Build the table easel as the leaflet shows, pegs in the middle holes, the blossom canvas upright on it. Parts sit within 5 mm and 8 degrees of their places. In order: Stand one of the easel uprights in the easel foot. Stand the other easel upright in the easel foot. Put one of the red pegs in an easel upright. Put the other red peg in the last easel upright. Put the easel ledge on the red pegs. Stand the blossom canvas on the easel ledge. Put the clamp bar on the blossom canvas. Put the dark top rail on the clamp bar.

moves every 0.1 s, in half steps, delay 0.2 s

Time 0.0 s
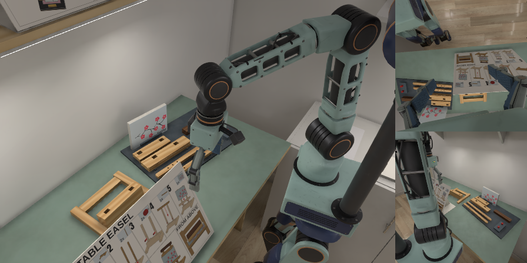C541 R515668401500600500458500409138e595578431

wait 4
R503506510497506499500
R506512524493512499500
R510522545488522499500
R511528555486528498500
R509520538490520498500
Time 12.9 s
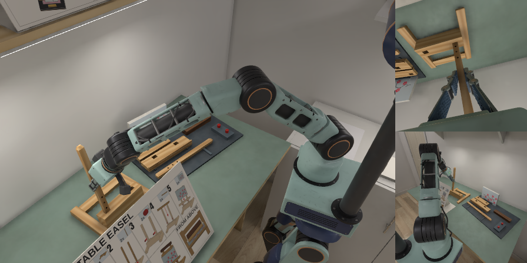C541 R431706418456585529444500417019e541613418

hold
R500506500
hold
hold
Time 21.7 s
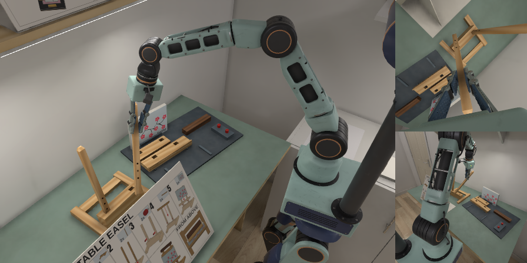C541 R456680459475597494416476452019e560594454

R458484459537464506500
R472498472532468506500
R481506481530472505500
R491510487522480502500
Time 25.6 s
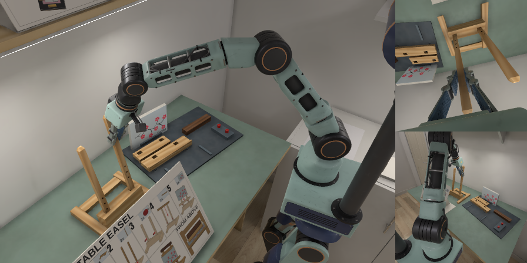C541 R443681446467592522445501416019e552598439

R502514499
R504518498
R500500500500500500500
hold
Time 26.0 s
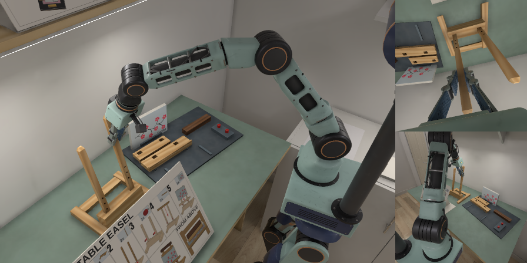C541 R444681446467592522445500416019e552598439

hold
hold
hold
hold
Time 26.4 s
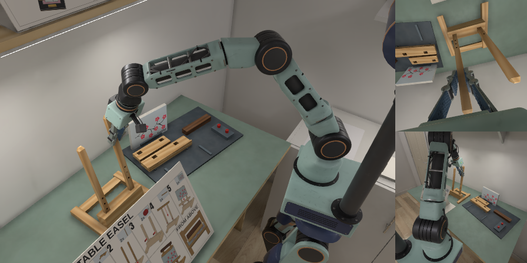C541 R444681446467592522445500417019e553598439

R498498501501500497500
R498494501
R498488501
R499482503
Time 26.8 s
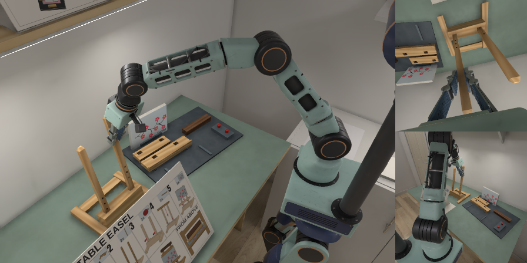C541 R443681446468592522445501417019e552599439

R498482501498500501500
R498488501
R498494501
hold
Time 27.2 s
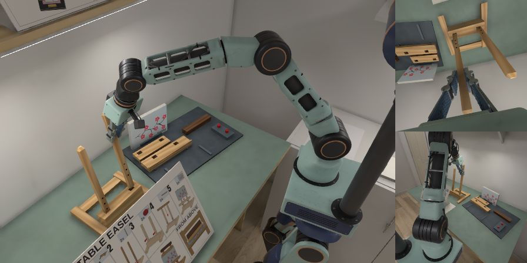C541 R443678446468592522445501417019e552599439

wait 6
R500502500
R502506499500498500500
R502510499
R503510501
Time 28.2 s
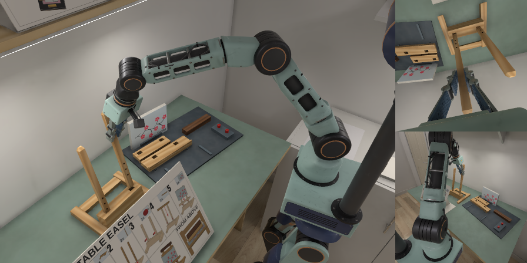C541 R443678446468592522445501416019e552599439

R503512501
R502510499
R502510499
R502512499
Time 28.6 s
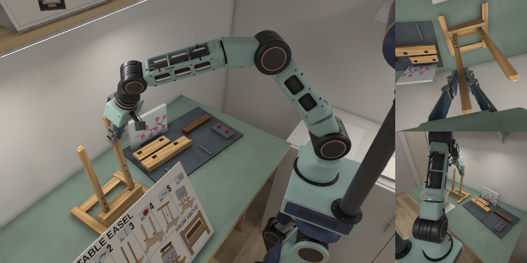C541 R443680446467592522446500416019e552599439

R504512498
R504514498
R504518498
R498500501500500500500
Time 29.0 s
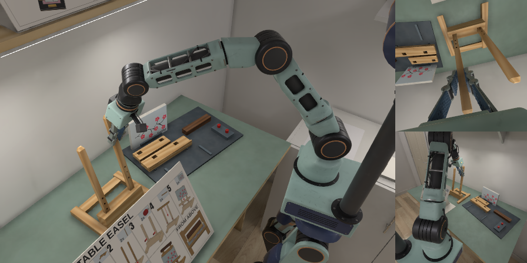C541 R444681446466592522445500416019e553598439

R497500499501500497500
hold
hold
hold
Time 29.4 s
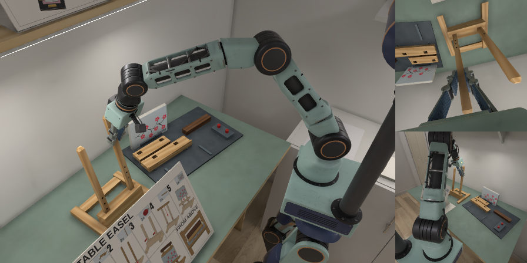C541 R443681446467592522445501416019e552599439

hold
hold
R502500499499500498500
hold
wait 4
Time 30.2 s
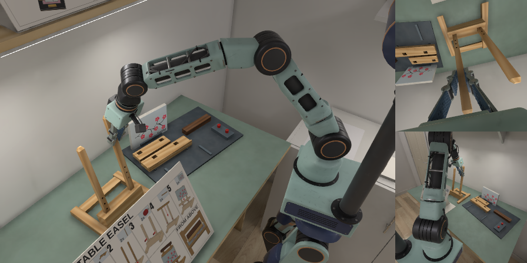C541 R443681446467592522445500416019e552599439

R502502499500502500500
R503502501502504499500
hold
R501502502
R499502503
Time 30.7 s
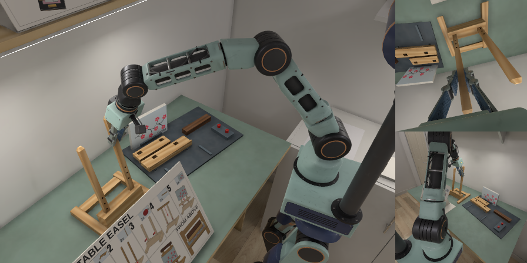C541 R444682446468592523444501417019e552599438

R498502501
R499500498502498499500
R501500497500496500500
R503500496501496502500
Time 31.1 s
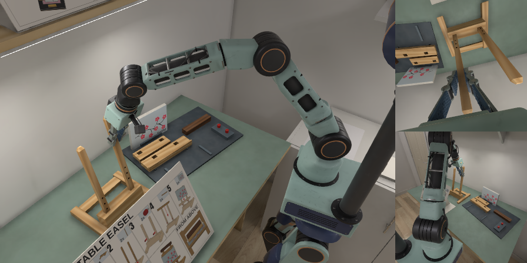C541 R443682446468592523444501417019e552599438

R504500498500498500500
R504500500
hold
R501502502499502498500
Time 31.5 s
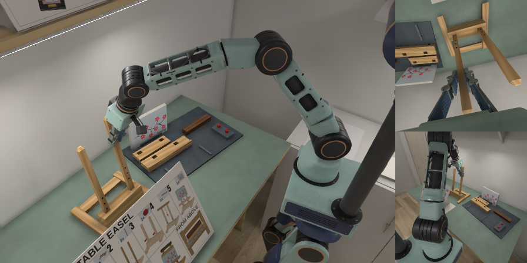C541 R444682445467592522445501416019e553598438

R500504500
R500506500
R502508499
R502508499
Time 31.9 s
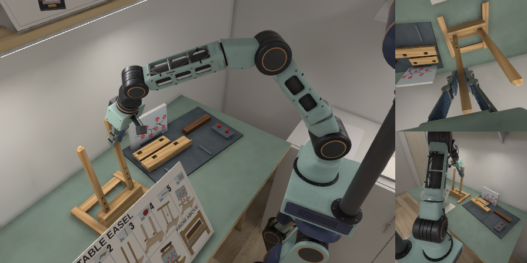C541 R444683446467592522445500417019e552598438

R502510499
R502510499
R502510499
R502508499
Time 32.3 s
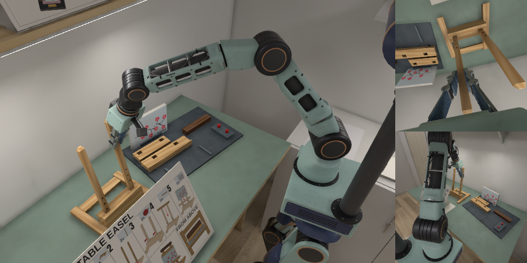C541 R444685445467592522445500417019e552599438

R502510499
R504510498
R504510498
R502508499
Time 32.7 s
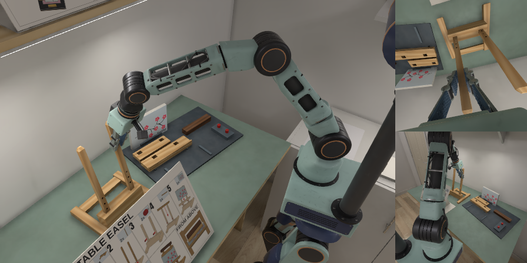C541 R445687445467592522445500417019e552599438

R502508499
R502510499
R502510499
R502510499
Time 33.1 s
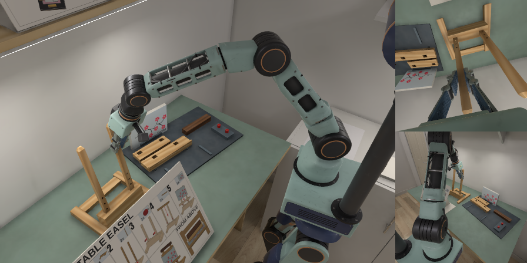C541 R445689445467592522445500417019e552599438

R502510499
R502508499
R502506499
hold
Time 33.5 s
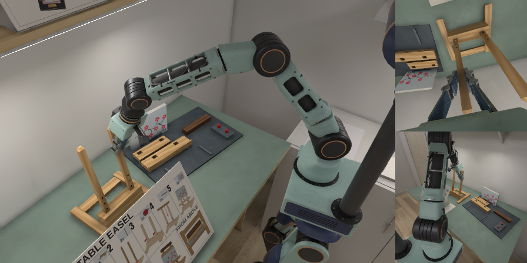C541 R445691444467592522445500417019e552599438

hold
R500502500500500500513
hold
R500502500
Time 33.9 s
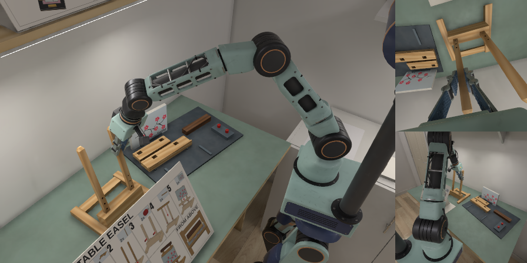C541 R445692444467592522445500417020e552599438

hold
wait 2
R502492499
R505484497
R513472495500502500500
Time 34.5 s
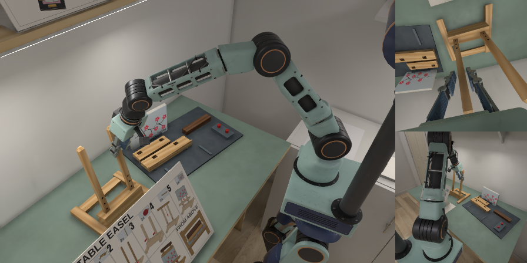C541 R445692444467592522445500417032e552599438

R521464493502504499500
R534454500504512498500
R550450510505520497500
R568454526510532497500
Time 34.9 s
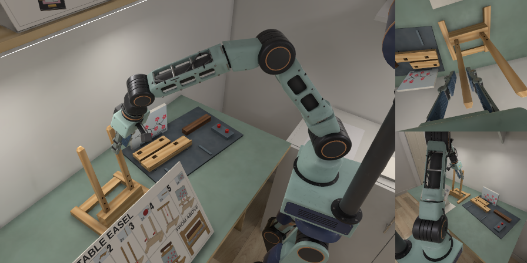C541 R448686444467592523444501417032e555596437

R580464542513542495500
R583480551515548494500
R586496561515552494500
R584516571515554494500
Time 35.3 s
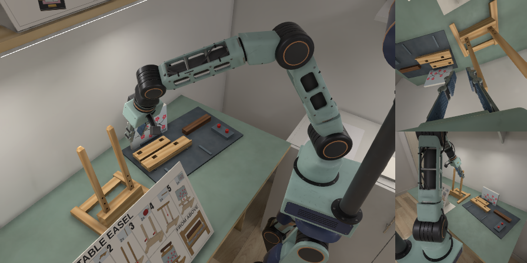C541 R462677449475590535427507432032e564590434

R581530577517552493500
R576544582517552493500
R576550585518552495500
R575554587516552496500
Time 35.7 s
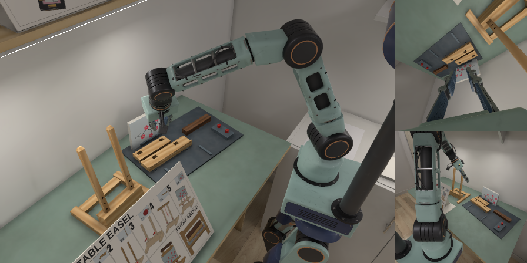C541 R482680465498585553406516470032e565589432

R573554588516550496500
R574552590516550496500
R576548589516550496500
R579544587517550498500
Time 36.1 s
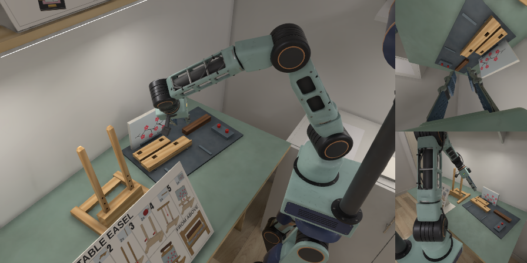C541 R496690482519579558402520505032e560593433

R578542586517552498500e458534531
R577542579517552498500e456540536
R577544579519552497500e453546540
R572550573517550498500
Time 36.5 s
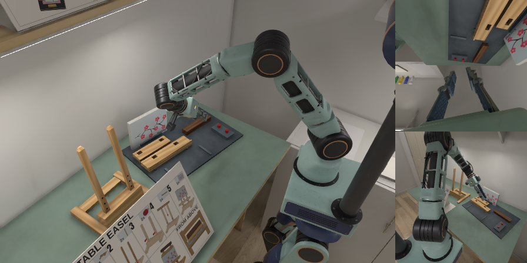C541 R513700501543571556412518544032e552599437

R567558569517550498500
R563568564517550498500
R558576560517550498500
R547574552515544499500
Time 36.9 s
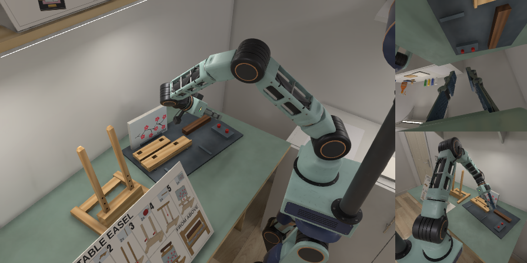C541 R530711517564563544436512576032e541611447

R539568545513538500500
R527552531509526500500
R518534518507516501500
R508516507
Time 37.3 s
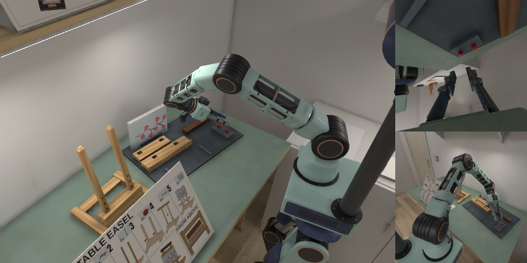C541 R541727528577558526466503594032e532629460

hold
hold
R500500500500500500500
hold
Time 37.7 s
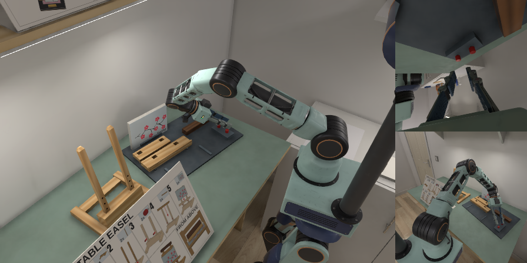C541 R543731531579557522473500596032e531634464

hold
hold
R500506500
R498514501
R498524501
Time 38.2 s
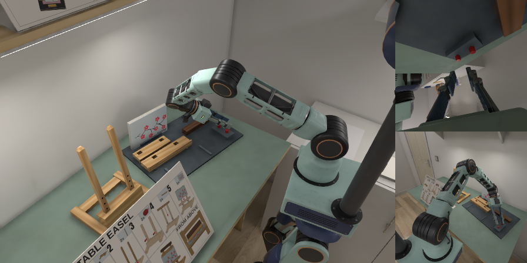C541 R543731531579557522473500596032e531634464

R500530500
R501532502
R501530502
R500522500
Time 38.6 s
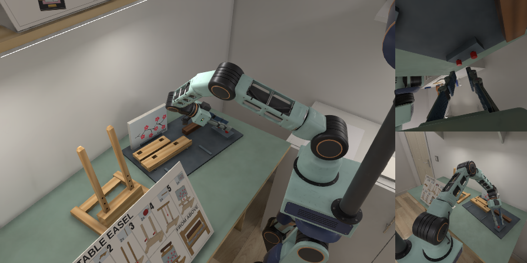C541 R543736531579557522473500596032e530637464

R500514500
hold
R500502500
R499500498500500500468
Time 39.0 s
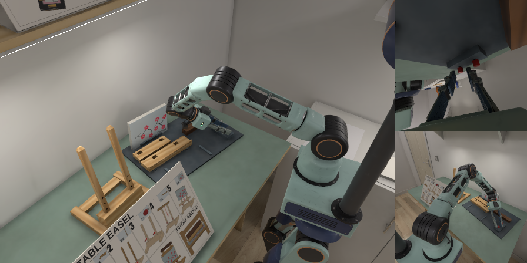C541 R543741531579557522473500596032e529641465

hold
hold
hold
hold
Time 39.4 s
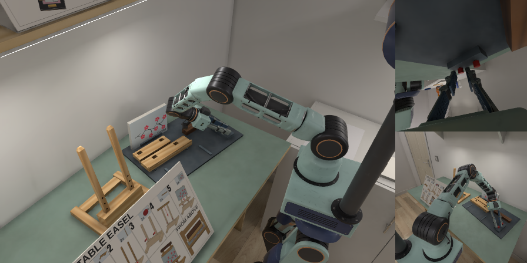C541 R543741531579557522473500596022e529641465

hold
hold
hold
R500496500
R500492500
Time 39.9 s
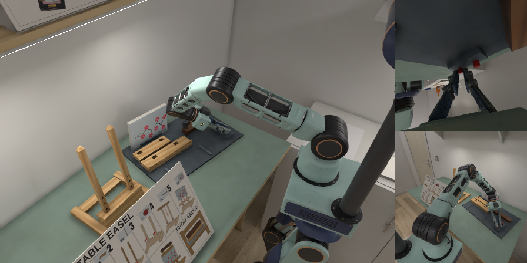C541 R543741531579557522473500596015e529641465

R500486500
R500482500
R500476500
R501470502
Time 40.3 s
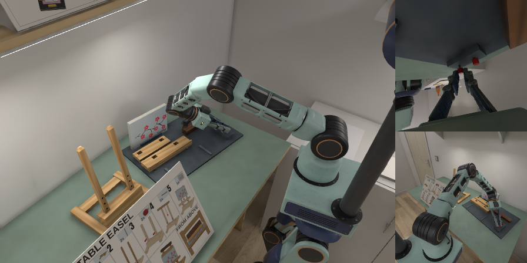C541 R543739531579557522473500596015e529639464

R500468500
R500470500
R500476500499500498500
R500484500e507488505
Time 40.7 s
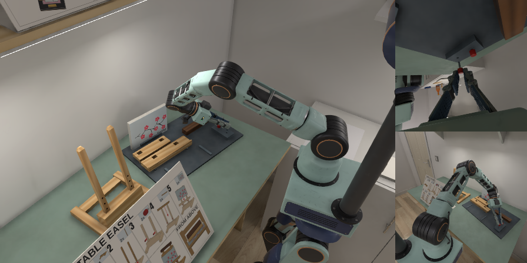C541 R543733531579557522473500596015e530636464

R500492500
hold
hold
hold
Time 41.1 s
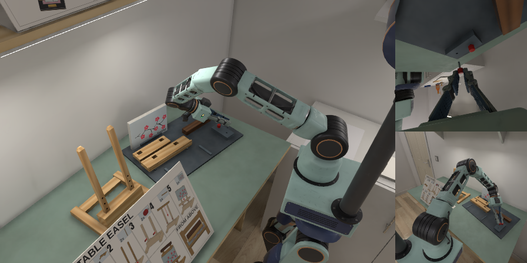C541 R543730531579557522473501596015e532633464

B500501500
B501503499
B502507498
B503511496
B505515495
B506519494
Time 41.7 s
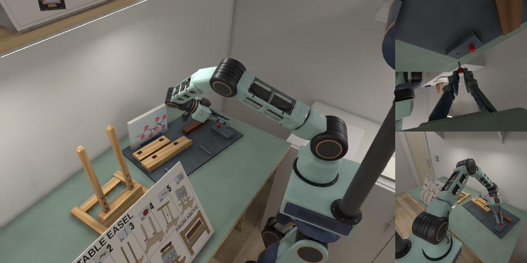C541 R542730530580557521474501596015e531633463

B506522494
B507525493
B508527491
B509530490
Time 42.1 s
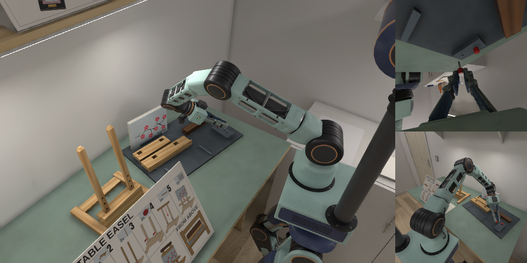C541 R538730524580557520476501597015e524633457

B510532490
B511535489
B511536489
B511537488
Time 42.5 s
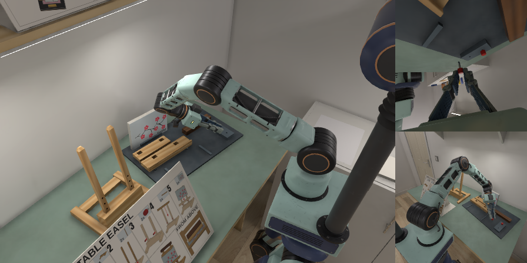C541 R533730517580557518478501598015e518633451

B511538488
B512539488
B512538488
B512538488
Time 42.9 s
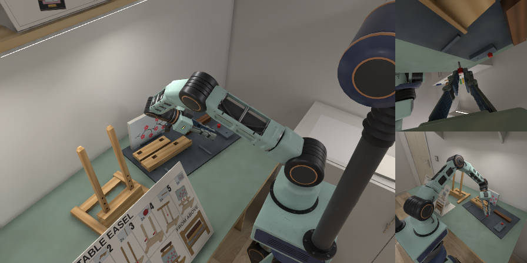C541 R525730508581557515482501598015e508633442

B511538488
B511537489
B511535489
B510533490
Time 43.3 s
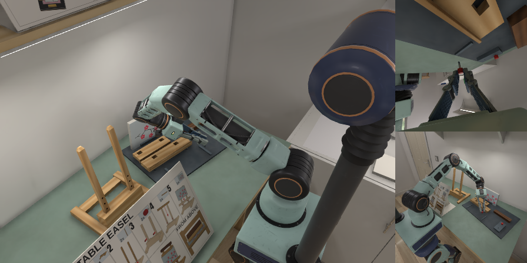C541 R516730498581557512485501599015e496633433

B509532490
B509529491
B508526492
B507523493
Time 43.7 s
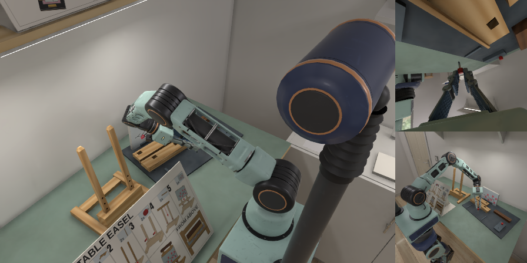C541 R508730489582557509488501599015e486633425

B506521493
B505517494
B504513496
B503509497
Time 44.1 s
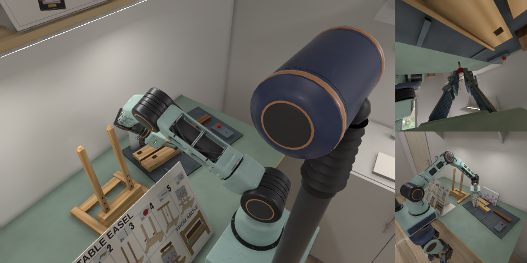C541 R502730484582557507491501600015e479633420

B502506498
hold
hold
hold
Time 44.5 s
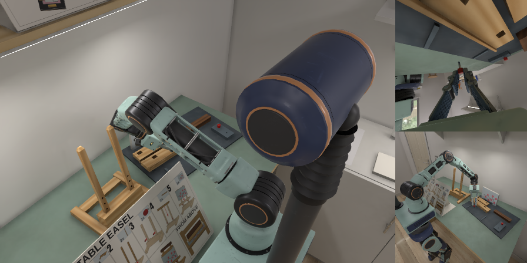C541 R499730481582557507492501600015e476633418

hold
hold
R495500491498504504500
R487498480496510508500
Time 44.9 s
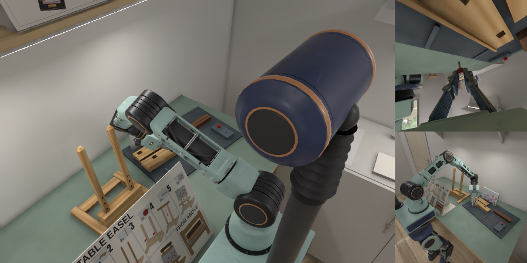C541 R499730481582557507492501600015e476633418

R477498464491520515500
R471500449488528520500
R465500439485534527500
R459498431483540531500
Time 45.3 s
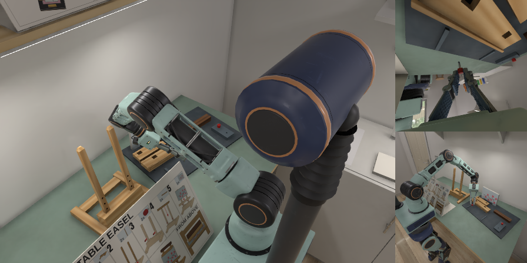C541 R496730476577563496502505600015e477631419

R457498429482542532500
R459498431480542533500
R460498432480542533500
R461498434480540533500
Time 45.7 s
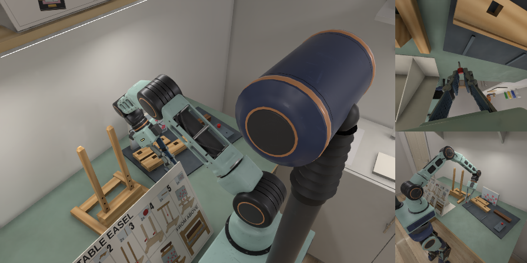C541 R487729461557576469527519594015e484624423

R461498434479540534500
R459496435479540534500
R459496435479540534500e554466521
R459496431479540534500
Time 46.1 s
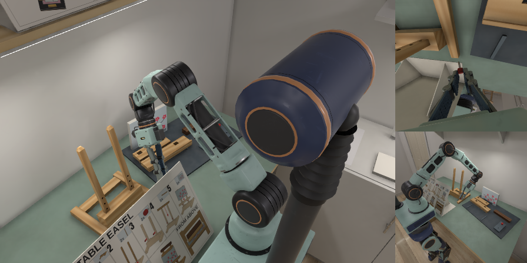C541 R478729447524580445545541579015e493616426

R457496429479540534500
R456494428479540534500
R456494430479540532500
R455494433479540532500
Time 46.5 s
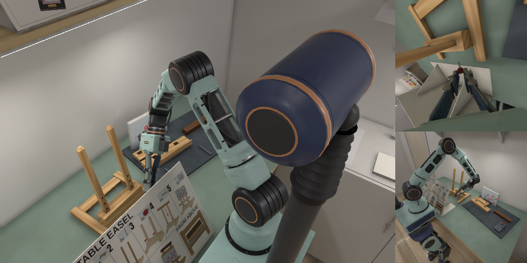C541 R469728432487572432552563557015e503610430

R459496438477540533500
R462496446479540532500
R464496457479542532500
R467498465479542532500
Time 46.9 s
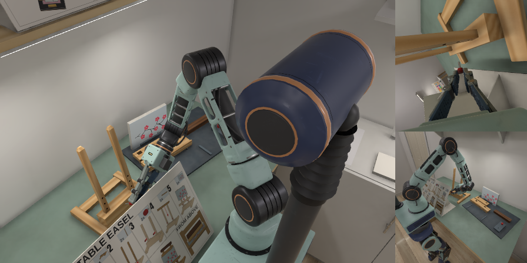C541 R458727417447551432546584527015e513609436

R472500477481542530500
R475500487481542530500
R481500495483538526500
R487500500484532522500
